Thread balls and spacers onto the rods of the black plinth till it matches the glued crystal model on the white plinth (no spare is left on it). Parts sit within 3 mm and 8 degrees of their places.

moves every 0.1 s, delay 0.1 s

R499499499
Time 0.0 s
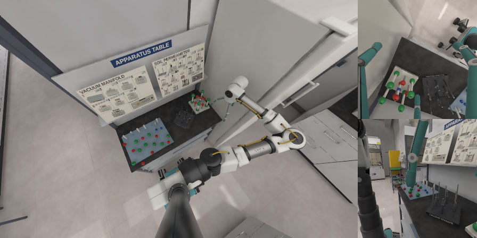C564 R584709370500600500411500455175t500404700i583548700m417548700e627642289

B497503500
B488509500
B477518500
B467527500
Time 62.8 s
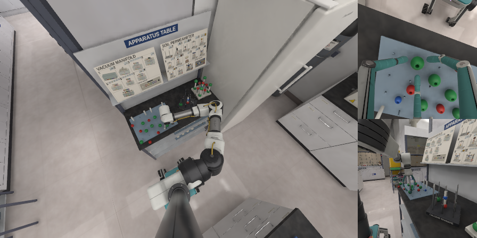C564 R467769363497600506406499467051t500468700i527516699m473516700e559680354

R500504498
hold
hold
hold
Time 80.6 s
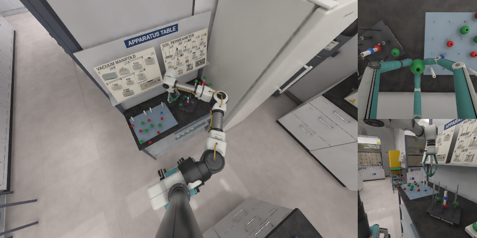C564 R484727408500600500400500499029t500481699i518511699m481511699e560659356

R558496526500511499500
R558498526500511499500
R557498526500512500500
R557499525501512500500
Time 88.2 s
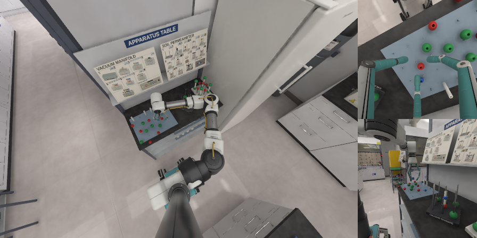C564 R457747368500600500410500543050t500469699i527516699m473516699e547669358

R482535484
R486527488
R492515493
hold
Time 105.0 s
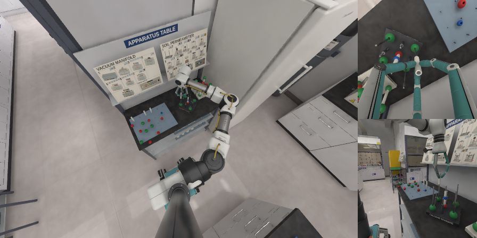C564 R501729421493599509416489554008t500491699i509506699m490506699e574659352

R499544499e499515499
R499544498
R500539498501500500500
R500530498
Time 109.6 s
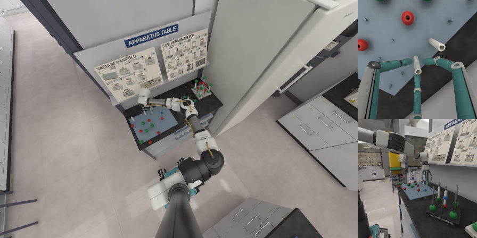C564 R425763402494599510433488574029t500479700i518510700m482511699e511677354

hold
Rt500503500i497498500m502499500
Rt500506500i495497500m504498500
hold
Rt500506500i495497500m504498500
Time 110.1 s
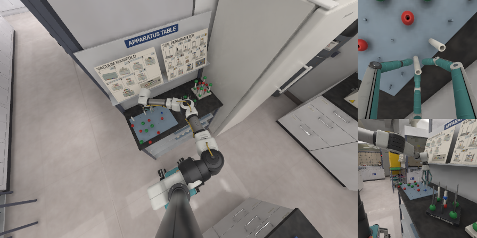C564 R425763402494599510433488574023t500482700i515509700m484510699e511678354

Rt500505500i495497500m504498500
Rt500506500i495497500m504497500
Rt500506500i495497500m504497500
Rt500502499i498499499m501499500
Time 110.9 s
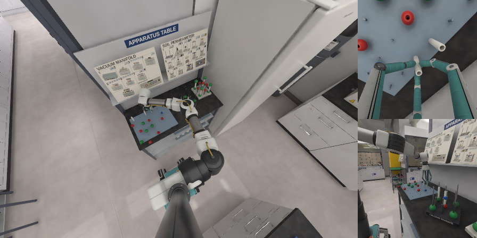C564 R425763402494599510433488574009t500490699i509506700m489506699e511678354

R500479499i483490493
R502470499t500511496i484490493e505483505
R507465501i484489493m515493494
R520464505
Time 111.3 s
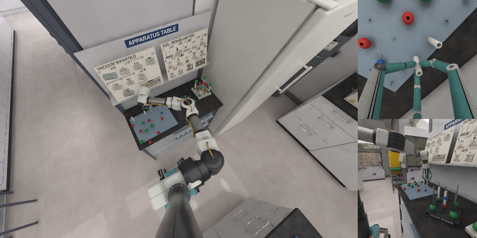C564 R425758403494599510433488573008t500491699i509506700m490506699e512675355

R533466509
R544468513
R551471516499500499500
R554472517e543484505
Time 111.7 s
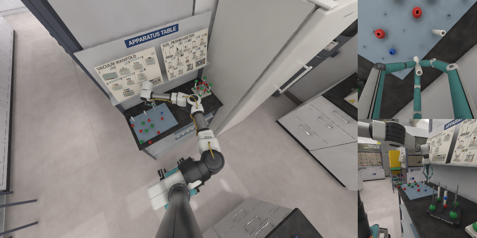C564 R437744407494599511433488573008t500491699i509505700m490506699e527667359

R555472517
R555472517499500499500
R555473517
R554474519m515494494
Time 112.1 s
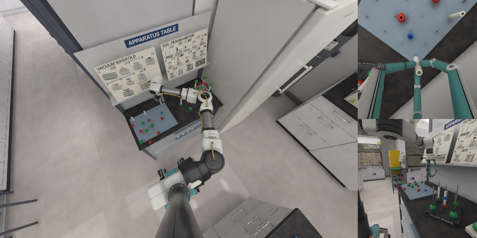C564 R457735414494599510433489574008t500491699i509505700m490506699e542662359

R555475520499500499500
R555476522e529488497
R555477524499500499500e526488496
R554480526499500499500i481493493m513490495e520489497
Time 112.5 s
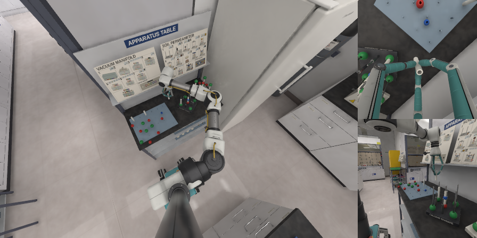C564 R474727420495599509433490574008t500491699i510503699m492509698e552660358

R553482528499500499500t500506498i485497495m506491497e515493497
R553484530499500499500i485498495m506490497e509493499
R552487532499500499500e504495499
R549491533499500498500e496495500
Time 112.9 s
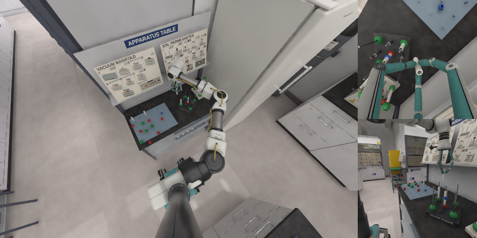C564 R493722431495600507433491574008t500491699i509504699m490508699e558657357

R545493533m511492496e489494503
R536495527
R525496519500500499500
R514496510t500507498m513492495
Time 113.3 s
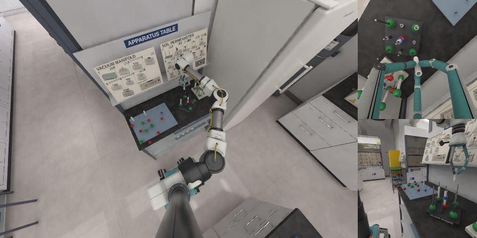C564 R510719443496600506433493574008t500491699i508505699m489507699e557653357

hold
hold
hold
hold
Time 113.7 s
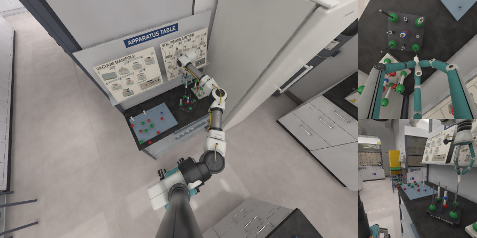C564 R513718446497600505433494574008t500491699i508505699m489507699e554653357

hold
R499499497
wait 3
R499502497502500501500
R499507495504500502500
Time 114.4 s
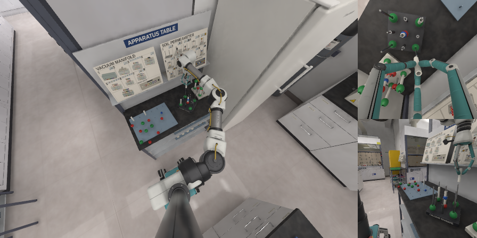C564 R513718446497600506433494574008t500491699i508505699m489507699e555653357

R500510494504500503500
R500511495503500503500
R499511497502500502500
R498513498
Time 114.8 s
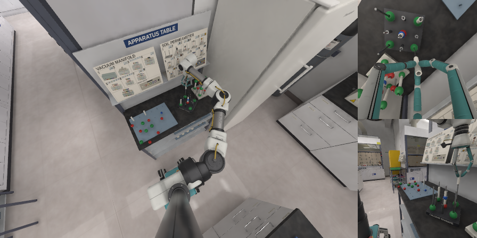C564 R513722445494599510433489573008t500491699i508505699m489507699e561655356

R499520498
R500530498
R500539498
R499544498
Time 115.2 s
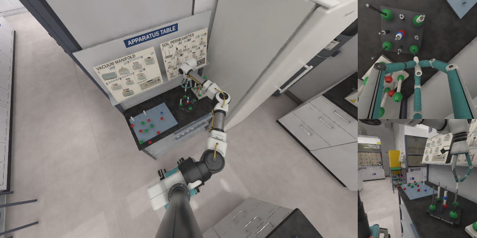C564 R513731445493599510433488573008t500491699i508505699m489507699e562659356

R499545498e494519499
R499542498t500507498i487497495m513491494e493517499
R500532498
R500521498
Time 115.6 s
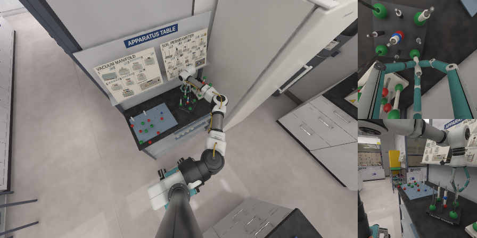C564 R512748445493599510433488573008t500490699i508505699m489507699e561666355

R500510498
Ri486496495
Rm514492494
hold
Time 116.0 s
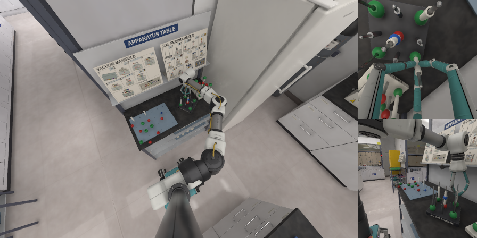C564 R513752445493599510433488573008t500490699i508505699m489506699e560668355

Rt500508498m515491494
Rt500506498i489497496m511493495
R499498498t500502500i496499499m504498499
Rt500499500i501500500m499500500
R499497498t500498500i501501500m499500500
R499495498t500498500i501501500m499501500
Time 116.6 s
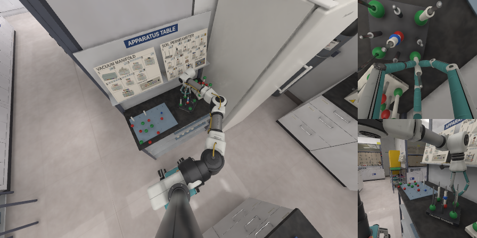C564 R513752445493599510433488573010t500490699i509505700m488507699e560668355

R500486498t500498500i502501500m498501500
R500475498t500494500i506504500m495503500
R500460498t500492500i508504500m494503500
R498450497m497502500
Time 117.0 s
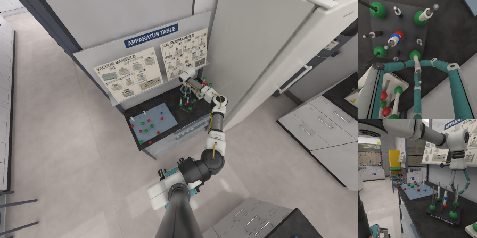C564 R513748445493599510433488573017t500486699i511507700m485509699e561667355

R489448493m499500500e498478503
R477456487t500499500
R462473480
R449490474
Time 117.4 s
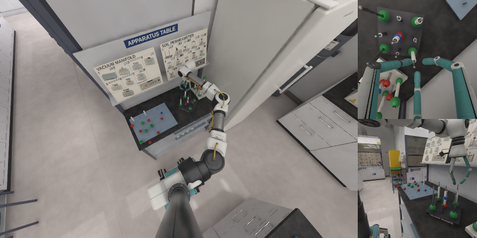C564 R509731443493599511433487573028t500480699i518510700m482511699e562660356

R442501470
R439505469
R439506468e476505505
R439508468e473503505
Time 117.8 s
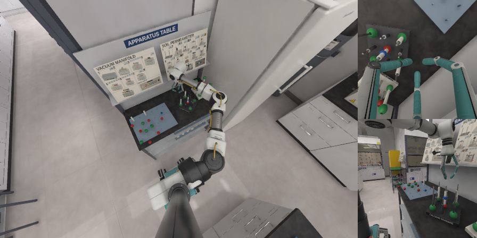C564 R488730433494599511433488573029t500479699i518510700m482510699e554661357

R440509469
R440509469
R441510469
R441511469
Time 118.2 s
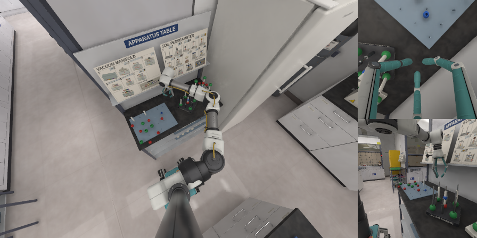C564 R469734423494599511433488573029t500479699i518510700m482510699e546662359

R441512469e461507501
R441512469e458505500
R441512469
R441512469
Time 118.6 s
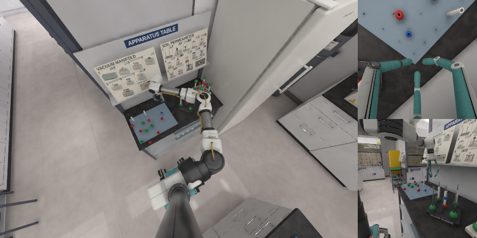C564 R448738413494599510433488573029t500479699i518510700m482510699e533664359

R441513470
R441513470
R443514470e450507488
R447513472
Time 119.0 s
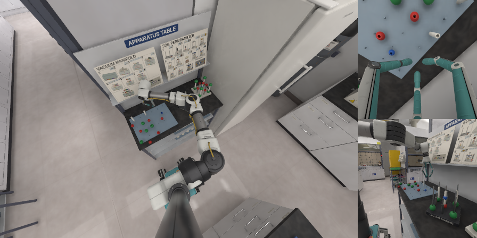C564 R425744401494599510433488573029t500479699i518510700m482510699e511668355

R458513478
R472514485
R486510492
hold
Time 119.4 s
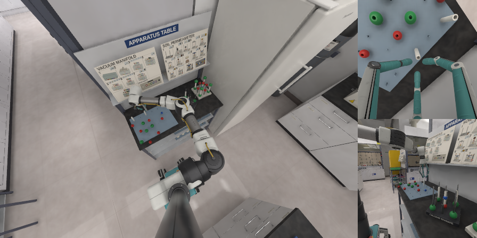C564 R412749395494599510433488573029t500479699i518510700m482510699e502670352

R499500498
R500499498500500500500
hold
hold
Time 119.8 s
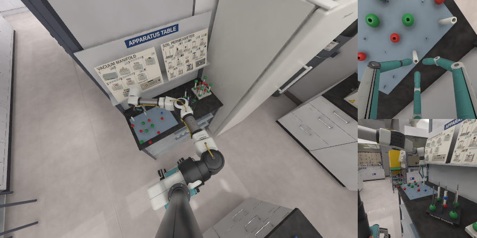C564 R411750394494599510433488573029t500479699i518510700m482510699e501671352

R500506498
R500514498
R500523498
R500526498
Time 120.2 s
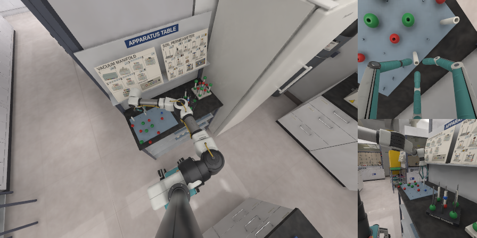C564 R411753394494599510433488573029t500479699i518510700m482510699e501672351

R500526498
R500521498
R500513499
hold
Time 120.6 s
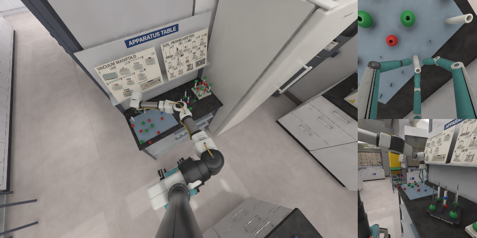C564 R411762394494599510433488573029t500479699i518510700m482510699e499677350

R500500499
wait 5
R500499499
hold
hold
hold
Rt500505500i495497500m504498500
hold
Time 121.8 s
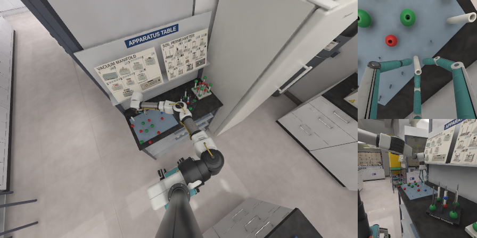C564 R411763394494599510433488573028t500480699i518510700m482510699e499678349

Rt500505500m504498500
Rt500505500i495497500m504498500
Rt500505500m504498500
Rt500505500i495497500m504498500
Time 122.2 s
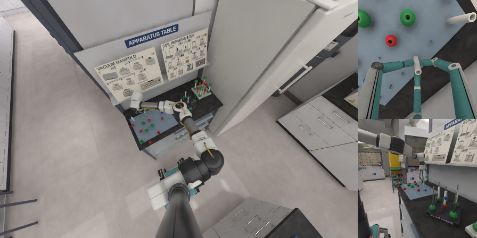C564 R411763394494599510433488573016t500486699i512507700m486508699e499678349

Rt500501500i495497500m504497500
Rt500502499i497498499m503498499
Rt500507497i491495496m508495496
Rt500512495i486492493m514493494
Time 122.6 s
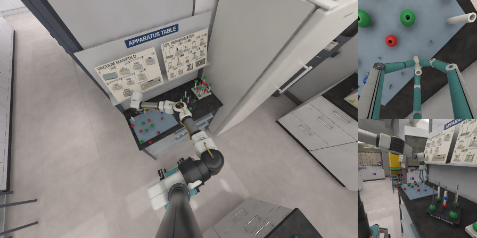C564 R411763394494599510433488573011t500488700i509505701m489506700e499678349

R500493499t500513495i484491492m515492493
R500483499t500512496i484490493m515492494e501490503
R501472499e503484505
R503464499
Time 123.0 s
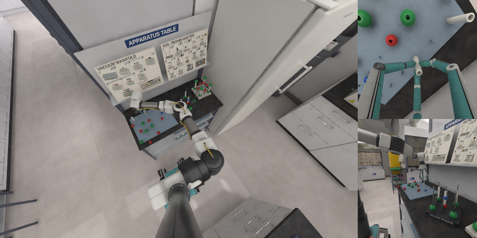C564 R411761394494599510433488573008t500490698i509506699m490505699e500677350

R506460500
R511459501
R520459504
R531457508
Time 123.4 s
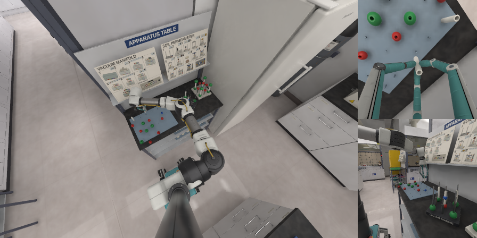C564 R413749395494599511433488573008t500490698i509506700m490505699e504670353

R542458512499500499500i485489493m515494495e538479513
R550460514e545480512
R554465515e547482510
R557468516e548485508
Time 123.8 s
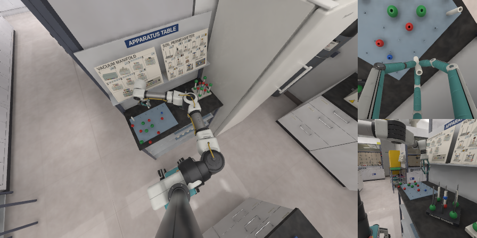C564 R429732400494599510433488573008t500490698i510505700m491506699e522662358

R558471517499500499500e547486505
R560475517i483491492m514492494
R561479517498500499500
R562482517t500508498i483496494m509489496
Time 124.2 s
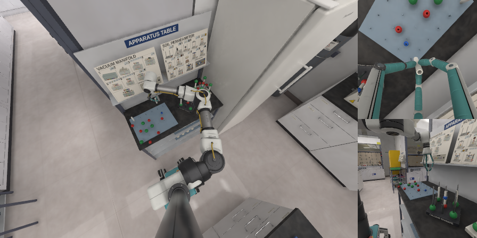C564 R450723406494599510433489573008t500491698i510502699m492509699e539658360

R562485518t500506498i486498495m506490496
R563489518e543494495
R563492518499500499500m509492496
R563494518i489496496
